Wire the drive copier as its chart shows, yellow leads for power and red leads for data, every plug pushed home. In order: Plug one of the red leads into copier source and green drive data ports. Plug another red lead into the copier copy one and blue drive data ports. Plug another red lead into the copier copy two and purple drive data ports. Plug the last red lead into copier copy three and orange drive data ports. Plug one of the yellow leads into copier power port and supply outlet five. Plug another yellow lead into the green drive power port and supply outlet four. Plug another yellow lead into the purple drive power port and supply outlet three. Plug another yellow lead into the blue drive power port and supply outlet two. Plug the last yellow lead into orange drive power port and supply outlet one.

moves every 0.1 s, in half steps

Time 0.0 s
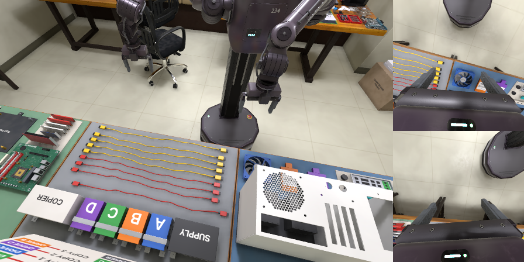C554 R424650455500600500600500498110e457552516 L556639376500600500600500498110e608535430

R502498501 L502498501
R502494501 L502494501
R502484501e497488497 L502486501e496490499
R501472504e497474497 L503472503e495476497
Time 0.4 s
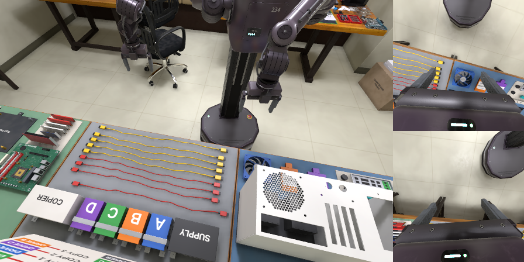C554 R424647455500600500600500498110e458551516 L556637376500600500600500498110e608534430

R501460504e497464497 L503460503e498464499
R503450503e499458496 L503450503e496460501
R502448501e499458496 L501448502e496458501
R502454501e497460497 L501454502e496462499
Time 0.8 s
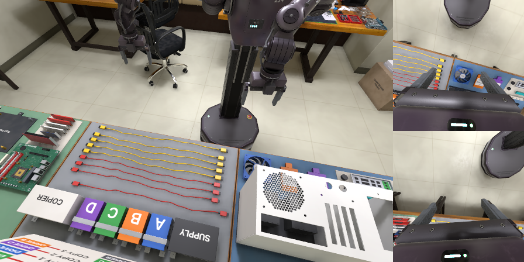C554 R424638455500600500600500498110e458542516 L556628376500600500600500498110e608524431

R502458501e496462495 L502460501e495464497
R502460501e496462495 L502460501e495464497
R502458501e497462497 L503460503e496462499
R503458503e497462497 L503460503e496462499
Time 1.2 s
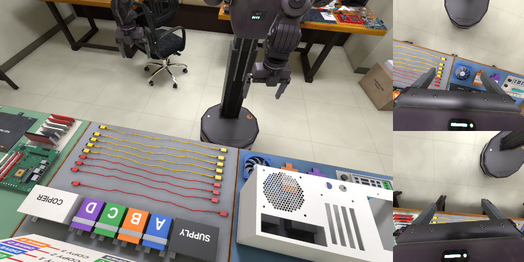C554 R424628455500600500600500498110e458533516 L556618376500600500600500498110e608516431

R503458503e497462497 L503460503e495464497
R502458501e496460495 L502458501e497464497
R501458502e496460495 L502458501e495464497
R501460502e496462495 L502458501e496462499
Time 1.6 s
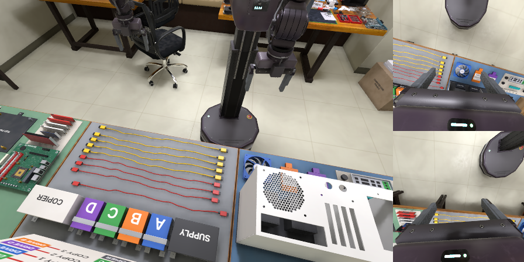C554 R424619455500600500600500498110e458524516 L556609376500600500600500498110e608507431

R502460501e497462497 L501458504e496464499
R503464503e495464495 L501464504e495466497
R503474503e492470494 L503476503e494472493
R502488501e494484493
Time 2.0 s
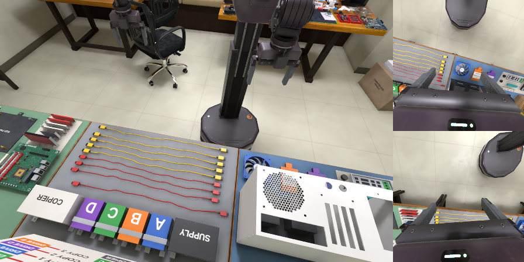C554 R424613455500600500600500498110e458516516 L556602376500600500600500498110e608499430

L502498501
hold
hold
R503496503
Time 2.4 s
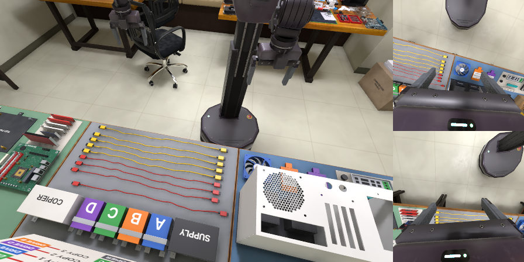C554 R424613455500600500600500498110e457515516 L556602376500600500600500498110e608498430

L503496503
L501498504
L497502505501498502500
L492506508502494506500
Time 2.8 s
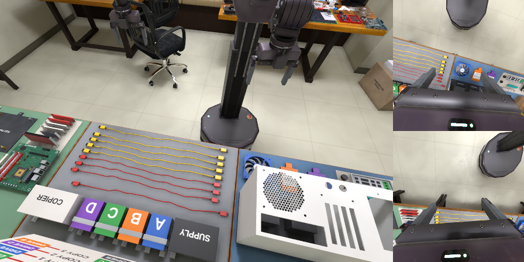C554 R424613455500600500600500498110e458515516 L556603377499600501600501499110e608498430

L487510512502490508500
L480514516505486509500
L472516520505484511500
L467516522508480512500
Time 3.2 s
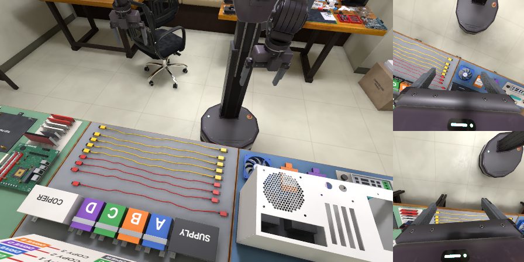C554 R424613455500600500600500498110e458515516 L550606380492600504599508511110e611501427

L461518525511476516500e511520478
L456518529512472520500
L453518532514468519500
L447514535516464520500
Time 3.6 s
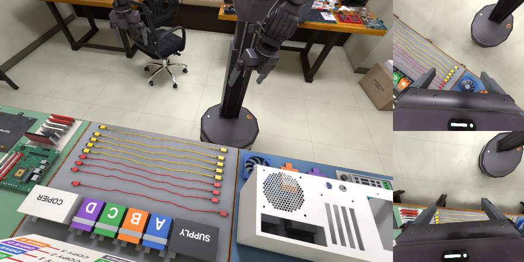C554 R424613455500600500600500498110e457515516 L539611386477597510592519534110e614506421

L443508534519460524500e521538471
L441504535523456525500e524540473
L439498533528452526500e525548470
L438492530532448526500e529554469
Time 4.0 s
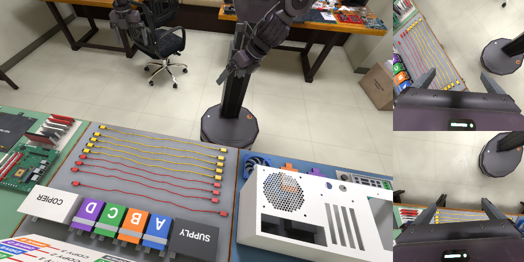C554 R424613455500600500600500498110e458515516 L527612392458589515574524563110e620515415

L438484525537444527500e531556471
L441476520542442526500
L444468513547440527500
L449462504552436529500
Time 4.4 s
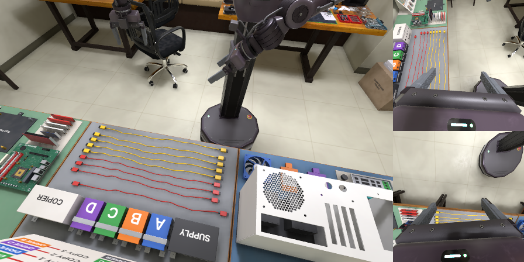C554 R424613455500600500600500498110e457515516 L512606396431571517528505596110e628528409

L455456496558434530500e539572485
L459452486565432532500
L461450480568432537500
L471452471569434539500
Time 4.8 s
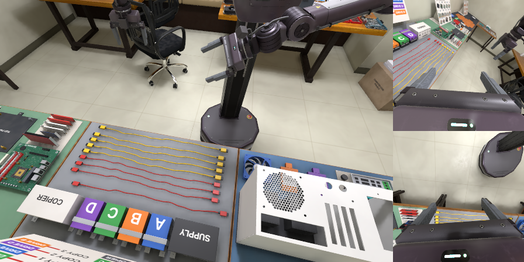C554 R424613455500600500600500498110e458515516 L503596392411545504483457589110e637546407

L485454461569434539500
L503460449571434541500e530606517
L522470438574434542500e530606525
L544482426574434542500e530598533
